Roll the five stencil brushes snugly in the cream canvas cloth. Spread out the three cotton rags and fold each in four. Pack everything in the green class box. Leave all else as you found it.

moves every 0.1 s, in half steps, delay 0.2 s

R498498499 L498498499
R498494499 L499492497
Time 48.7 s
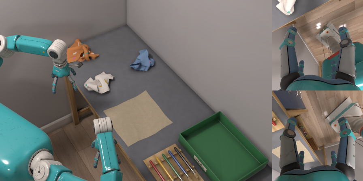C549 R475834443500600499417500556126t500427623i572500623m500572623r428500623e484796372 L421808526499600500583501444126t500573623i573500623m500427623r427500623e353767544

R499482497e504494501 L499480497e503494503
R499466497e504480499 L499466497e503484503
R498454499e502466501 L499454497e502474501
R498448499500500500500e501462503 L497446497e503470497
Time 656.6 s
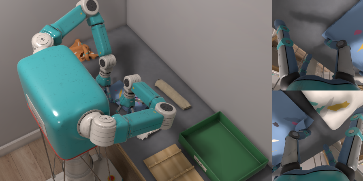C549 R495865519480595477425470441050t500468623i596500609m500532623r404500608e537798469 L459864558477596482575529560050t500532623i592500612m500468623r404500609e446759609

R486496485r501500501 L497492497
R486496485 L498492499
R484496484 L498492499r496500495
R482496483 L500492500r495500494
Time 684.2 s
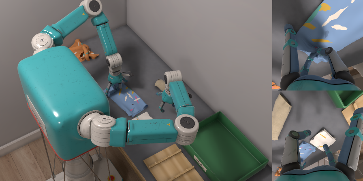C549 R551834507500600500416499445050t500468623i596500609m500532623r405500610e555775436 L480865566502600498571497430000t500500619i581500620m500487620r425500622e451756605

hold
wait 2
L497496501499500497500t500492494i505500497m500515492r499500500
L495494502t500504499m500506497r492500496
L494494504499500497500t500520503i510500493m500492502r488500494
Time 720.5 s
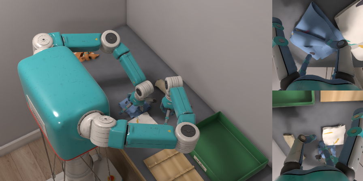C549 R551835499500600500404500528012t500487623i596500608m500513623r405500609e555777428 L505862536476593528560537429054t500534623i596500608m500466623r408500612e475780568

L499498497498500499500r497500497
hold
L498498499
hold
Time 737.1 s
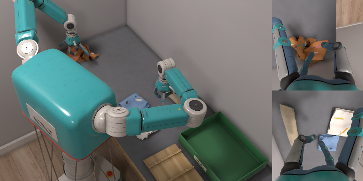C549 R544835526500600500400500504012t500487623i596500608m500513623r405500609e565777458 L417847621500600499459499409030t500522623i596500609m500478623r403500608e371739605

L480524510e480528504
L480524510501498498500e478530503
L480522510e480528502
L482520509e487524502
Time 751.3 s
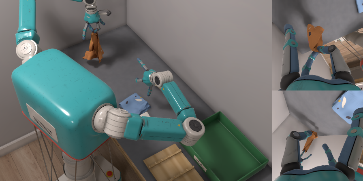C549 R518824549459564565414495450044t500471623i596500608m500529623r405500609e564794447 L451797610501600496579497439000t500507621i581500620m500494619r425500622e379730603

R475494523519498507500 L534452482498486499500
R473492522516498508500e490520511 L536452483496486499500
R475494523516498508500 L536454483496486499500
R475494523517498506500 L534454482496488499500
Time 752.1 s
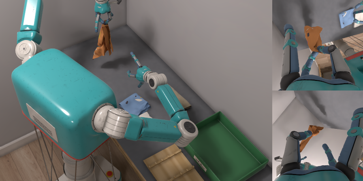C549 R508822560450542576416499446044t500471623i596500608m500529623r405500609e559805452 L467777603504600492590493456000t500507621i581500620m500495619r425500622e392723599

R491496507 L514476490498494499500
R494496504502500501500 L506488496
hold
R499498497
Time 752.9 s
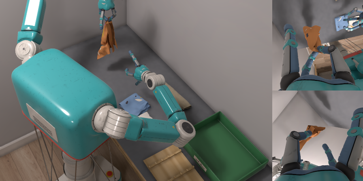C549 R506821562449536578416500445044t500471623i596500608m500529623r405500609e557808453 L471772601505599491592492462000t500507621i581500620m500495619r425500622e397721597

hold
hold
hold
hold
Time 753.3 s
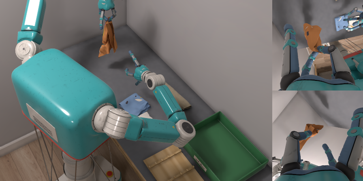C549 R506821562449537578416500445044t500471623i596500608m500529623r405500609e557808453 L471772601505599491592492462000t500507621i581500620m500495619r425500622e397721597

hold
hold
hold
hold
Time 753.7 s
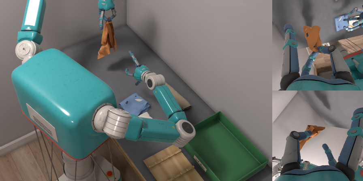C549 R506821562449537578416500445044t500471623i596500608m500529623r405500609e557808453 L471772601505599491592492462000t500507621i581500620m500495619r425500622e397721597

hold
hold
hold
hold
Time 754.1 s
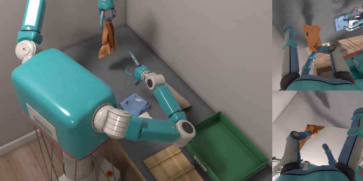C549 R506821562449537578416500445044t500471623i596500608m500529623r405500609e557808453 L471772601505599491592492462000t500507621i581500620m500495619r425500622e397721597

hold
hold
hold
hold
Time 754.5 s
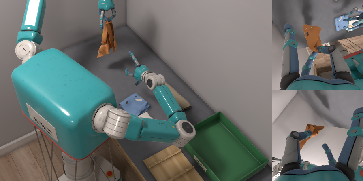C549 R506821562449537578416500445044t500471623i596500608m500529623r405500609e557808453 L471772601505599491592492462000t500507621i581500620m500495619r425500622e397721597

hold
hold
hold
hold
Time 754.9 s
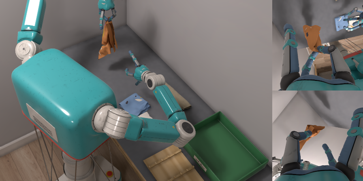C549 R506821562449537578416500445044t500471623i596500608m500529623r405500609e557808453 L471772601505599491592492462000t500507621i581500620m500495619r425500622e397721597

hold
hold
hold
hold
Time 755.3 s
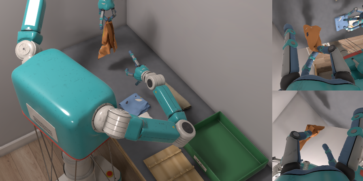C549 R506821562449537578416500445044t500471623i596500608m500529623r405500609e557808453 L471772601505599491592492462000t500507621i581500620m500495619r425500622e397721597

hold
hold
R492492504502502501500t500505500m500495500
R484488509504504501500
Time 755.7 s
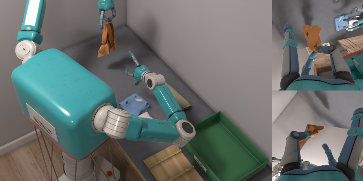C549 R506821562449537578416500445044t500471623i596500608m500529623r405500609e557808453 L471772601505599491592492462000t500507621i581500620m500495619r425500622e397721597

R476482515505508504500t500505500m500495500
R470478519505510504500t500502500m500498500
R464474526507514505500t500506498i499500501m500492497r501500500
R460470531507516505500t500502500i501500500m500498500r499500499
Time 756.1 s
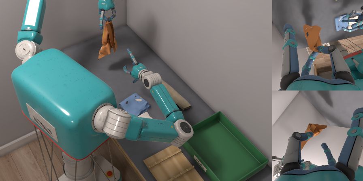C549 R501818566452533581414500450034t500476623i596500608m500524623r405500609e553812457 L471772601505599491592492462000t500507621i581500620m500495619r425500622e397721597

R460472537507518505500t500505498i499500501m500494498r499500499e447548543
R464476543509518503500t500499500i501500500m500502501 Le499494496
R468484548508516503500t500499501r497500497
R474490550506514502500
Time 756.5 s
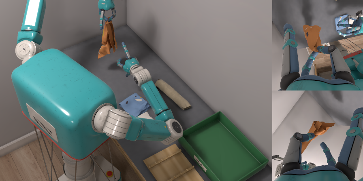C549 R494814573461528588409500459025t500480622i596500609m500519622r406500611e545820463 L471772601505599491592492462000t500507621i581500620m500495619r425500622e397721597

R482494547506512502500m500501501
R487496538506510502500r498500498
R491498526504506501500
R492498518502504501500
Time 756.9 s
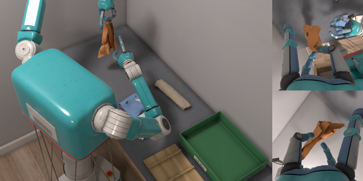C549 R489812584469523592405500468030t500479623i595500610m500522623r406500611e533826473 L471772601505599491592492462000t500507621i581500620m500495619r425500622e397720597

R495496509
R497496501500502500500r498500498
hold
hold
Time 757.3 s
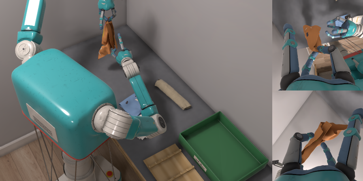C549 R488812587471522593405500470030t500479623i595500610m500522623r407500611e529827476 L471772601505599491592492462000t500507621i581500620m500495619r425500622e397720597

Rr498500498
hold
hold
Rr498500498
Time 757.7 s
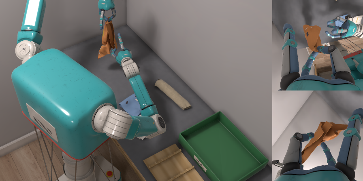C549 R488812587471522593404500471030t500479623i595500610m500522623r408500612e528828476 L471772601505599491592492462000t500507621i582500620m500495619r425500622e397720597

hold
R497500503r498500498
R494502511
R490502518e495494513
R486504521
R486504521
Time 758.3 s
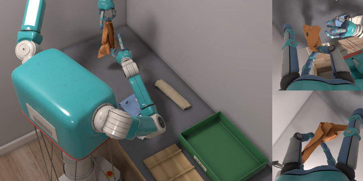C549 R487813588471522593404500471030t500479623i595500610m500522623r410500614e528828477 L471772601505599491592492462000t500507621i582500620m500495619r425500622e397720597

R486504521
R488504523
R490504524
R491502520
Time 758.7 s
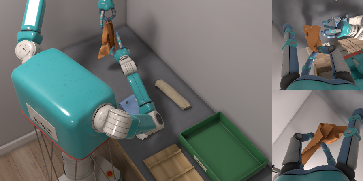C549 R485814593471522593404500471030t500479623i595500610m500522623r410500614e525826481 L471772601505599491592492462000t500507621i582500620m500495619r425500622e397720597

R492500516
R496500511
hold
R498498499
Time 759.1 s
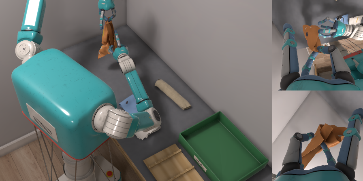C549 R483815598471522593404500471030t500479623i595500610m500522623r410500614e523825484 L471772601505599491592492462000t500507621i582500619m500495619r425500622e397720597

hold
hold
hold
Rt500502500m500498500r494500495
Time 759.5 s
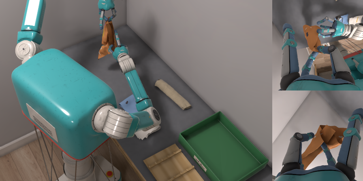C549 R483816598471522593404500471030t500479623i595500610m500522623r410500614e522825485 L471772601505599491592492462000t500507621i582500619m500495619r425500622e397720597

Rt500506500m500495500
Rm500495500
Rt500506500m500495500
Rt500506500m500494500
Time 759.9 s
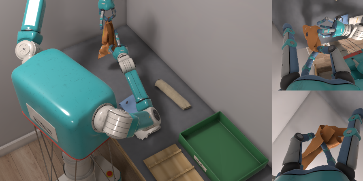C549 R483816598471522593404500471026t500481623i595500610m500520623r407500611e522825485 L471772601505599491592492462000t500507621i582500619m500495619r425500622e397720597

Rt500506500m500494500
Rt500506500m500494500
Rt500506500m500494500
Rt500506500m500494500
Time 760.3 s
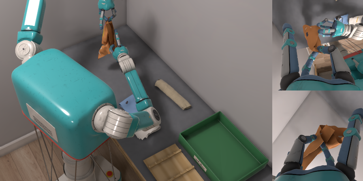C549 R483816598471522593404500471012t500488624i595500610m500514624r404500609e522825485 L471772601505599491592492462000t500507621i582500619m500495619r425500622e397720597

Rt500506499m500494499
Rt500506499m500493499
Rt500507499m500492501
Rt500505498m500491500
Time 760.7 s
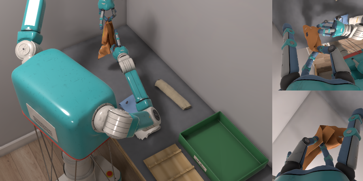C549 R483816598471522593404500471001t500495624i595500610m500509624r404500609e522825485 L471772601505599491592492462000t500507621i583500619m500495619r425500622e397720597

Rt500513493i500500499m500483490r501500501
Rt500519488i497500502m500472481r504500503
Rt500523485i495500504m500468476r506500505
Ri495500504r505500504
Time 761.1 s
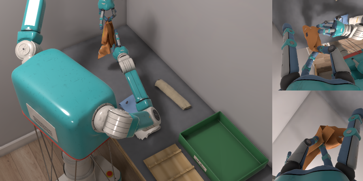C549 R483816598471522593404500471000t500495625i595500610m500508628r404500609e522825485 L471772601505599491592492462000t500507621i583500619m500495619r425500622e397720597

Ri496500503r505500504
Rr505500504
R497498501i498500501r506500504
hold
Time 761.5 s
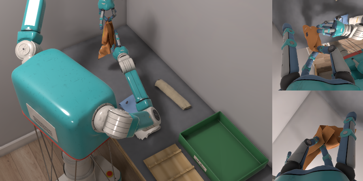C549 R483816598471522593404500471000t500497625i587500616m500509627r410500614e522825485 L471772601505599491592492462000t500507621i583500619m500495619r425500622e397720597

hold
Rr503500502
Ri503500498r504500502
Rr503500502
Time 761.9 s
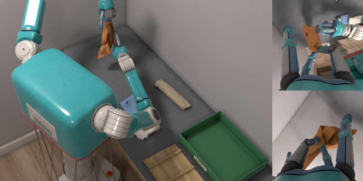C549 R483816599471522593404500471000t500497625i581500620m500509627r416500618e522825485 L471772601505599491592492462000t500507621i583500619m500495619r425500622e397720597

R500496500
Rr502500501
R498498499r501500500
R498498499
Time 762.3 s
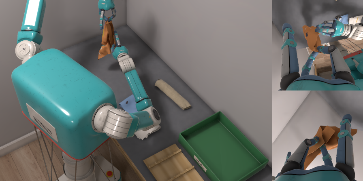C549 R483816599471522593404500471000t500497625i581500620m500509627r419500620e522825485 L471772601505599491592492462000t500507621i583500619m500495619r425500622e397720597

Rr501500500
Rr502500501
Rr503500501
Rr503500501
hold
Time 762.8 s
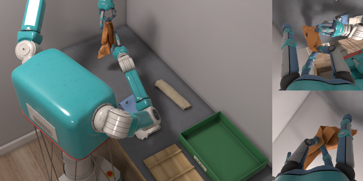C549 R483816599471522593404500471000t500497625i582500620m500509627r422500621e522825485 L471772601505599491592492462000t500507621i583500619m500495619r425500622e397720597

R501496496498498499500 L500498500503504499500
R506496494495498496500 L501500503503510499500
R513496492490498492500e530478504 L504504506503520499500
R517496489486496491500 L507506509504528499500
R522494484483496488500 L509506511504532499500
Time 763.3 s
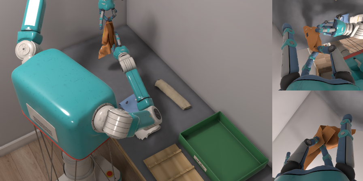C549 R484816598471525592405501470000t500497625i582500619m500509627r424500622e524824485 L472772602505600492590492457000t500507621i583500619m500495619r425500622e397720597

R525492483481496487500 L509506511504532499500
R525490483481496487500 L507506511504532499500
R523490483482494485500 L507506511506534500500
R525488483480494485500 L509506510507534498500
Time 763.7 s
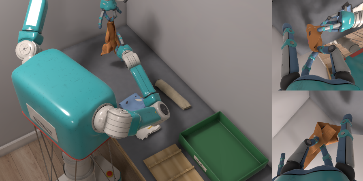C549 R489815595472539588406505467000t500497625i582500619m500509627r424500622e532817486 L474774604504600494577493437000t500507621i583500619m500494619r425500622e399723598

R524488485479496486500 L509506510505534498500
R524486485479496486500 L509508511504534499500
R522486486480494485500 L509506511506534500500
R524484487482494485500 L509506511507534498500e510504501
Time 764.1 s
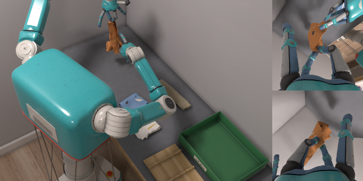C549 R495813592474554580408509463000t500497624i582500619m500509627r424500622e539808488 L476776607504600497558495419000t500507621i583500619m500495619r425500622e402725599

R522484486482496485500 L509508511505534498500e508504501
R522482486479496486500 L507506511504534499500
R521482488479496486500 L507506511504534499500
R520480490480494485500 L509506511504534499500
